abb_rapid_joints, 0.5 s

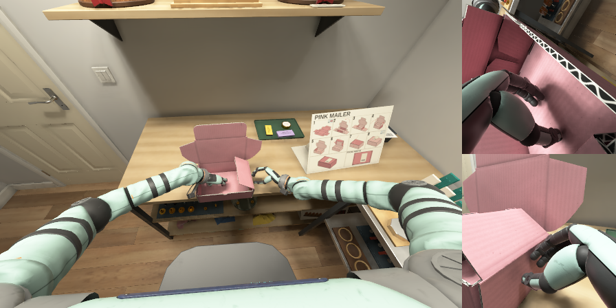R joints 40 54 -86 86 58 28 40, 434 -138 65, 5 80 -60, 94 16 30, 20, tips 12 23 105, 18 56 105, 3 55 106. L joints 40 31 -64 82 74 -43 -34, 441 41 16, 28 1 -96, -5 100 0, 46, tips 12 -10 104, 18 -68 105, 3 -69 105. Torso joints 400. Base. Head -4 49. Camera 72 -5 678, 64 -4 -77, -6 -100 0
T_ROB_R: MoveAbsJ [40.3,54.0,-86.5,86.4,57.9,27.7,40.4], vmax, fine, tool0;
T_ROB_R: g_MoveTo 19.8;
T_ROB_R: Set_thumb [12.4,23.2,104.5];
T_ROB_R: Set_index [17.9,55.8,104.9];
T_ROB_R: Set_middle [3.1,55.4,105.5];
T_ROB_L: MoveAbsJ [39.9,30.8,-64.0,81.7,73.9,-43.2,-33.6], vmax, fine, tool0;
T_ROB_L: g_MoveTo 45.8;
T_ROB_L: Set_thumb [12.3,-9.8,104.4];
T_ROB_L: Set_index [18.1,-67.7,105.0];
T_ROB_L: Set_middle [3.3,-68.9,105.4];
Set_torso [399.8];
Set_base [0.0,0.0,0.0];
Set_head [-3.6,49.4];

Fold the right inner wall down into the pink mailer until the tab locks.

T_ROB_R: MoveAbsJ [31.1,50.9,-76.7,85.3,55.7,35.0,23.4], vmax, fine, tool0;
T_ROB_R: g_MoveTo 37.2;
T_ROB_R: Set_thumb [12.3,15.4,104.5];
T_ROB_R: Set_index [17.7,68.1,104.8];
T_ROB_R: Set_middle [3.1,63.3,105.5];
T_ROB_L: MoveAbsJ [39.4,29.4,-63.7,79.9,72.8,-44.7,-33.7], vmax, fine, tool0;
T_ROB_L: g_MoveTo 50.9;
T_ROB_L: Set_thumb [12.4,-9.9,104.5];
T_ROB_L: Set_index [22.5,-78.1,105.9];
T_ROB_L: Set_middle [3.3,-69.0,105.4];
Set_base [0.0,-0.1,0.0];
Set_head [-3.4,49.4];
